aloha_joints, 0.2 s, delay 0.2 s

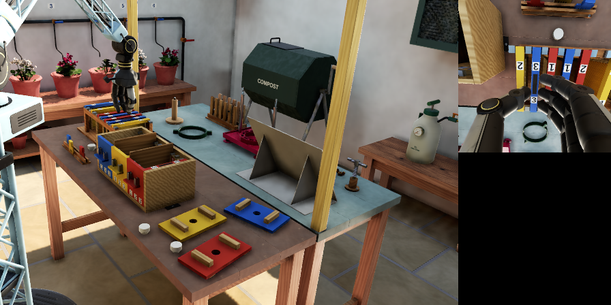R joints -8 51 -23 94 27 41 -81, 768 -100 202, -1 -1 -100, 61 79 -1, 12, tips 0 -19 176, 30 17 178, 0 17 178, -30 17 178. Torso joints 617. Base. Camera -967 -970 832, 90 20 -40, 25 -97 7
[-0.146, 0.884, -0.408, 1.642, 0.468, 0.723, -1.405, 0.08, 0.000, -0.019, 0.176, 0.030, 0.017, 0.178, 0.000, 0.017, 0.178, -0.030, 0.017, 0.178, 0.617, 0.000, 0.000, 0.000]

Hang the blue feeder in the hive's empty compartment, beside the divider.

[-0.136, 0.905, -0.394, 1.633, 0.484, 0.702, -1.416, 0.08, 0.000, -0.019, 0.176, 0.030, 0.017, 0.178, 0.000, 0.016, 0.178, -0.030, 0.017, 0.178, 0.617, 0.000, 0.000, 0.000]
